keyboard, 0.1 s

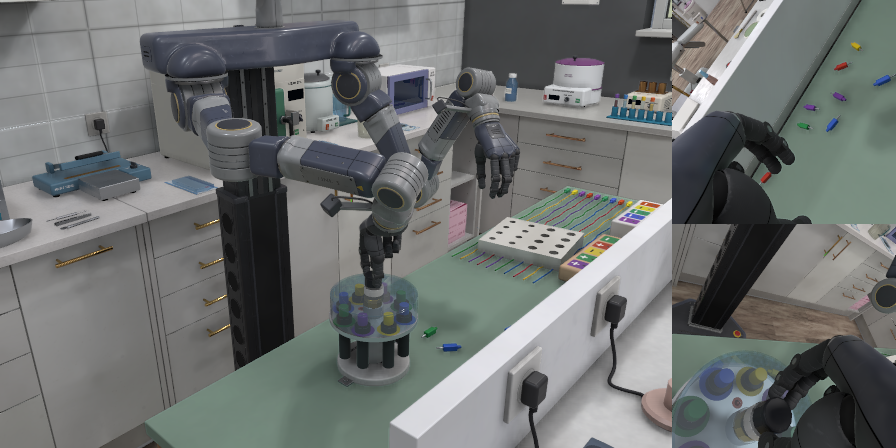R 57 486 962, 0 100 1, -16 0 99, 27, tips 15 22 124, 24 65 126, 6 64 126, -10 40 66, -21 39 60. L 327 429 1256, 0 100 0, -28 0 96, 46, tips 15 -16 125, 24 -77 126, 6 -77 126, -10 -40 66, -21 -39 60. Base. Camera 677, -1 38 93, 100 2 0

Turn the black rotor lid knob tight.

R> e4 x14 thumb 0 11 -3 index -1 -7 -2 middle 0 -3 -3 little 0 0 -1
